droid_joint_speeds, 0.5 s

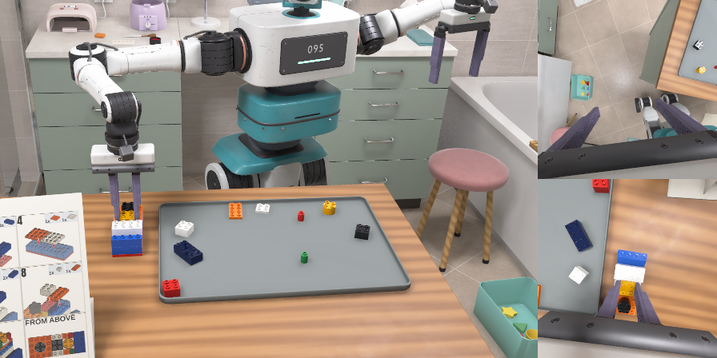R joints 96 105 -95 104 -91 91 20, 291 -567 58, 0 0 -100, -35 -94 0, 30. L joints 137 58 -103 107 -58 109 -129, 364 288 297, 0 0 -100, 0 -100 0, 128. Torso joints 344. Base. Camera 1511 -936 838, -75 45 -48, 49 87 5

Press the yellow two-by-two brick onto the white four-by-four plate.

[-0.04, -0.01, -0.06, -0.01, -0.01, -0.10, -0.01, 1.00, 0.00, -0.01, 0.00, -0.01, 0.00, 0.00, 0.00, 0.00, 0.000, 0.000, 0.000, 0.000]
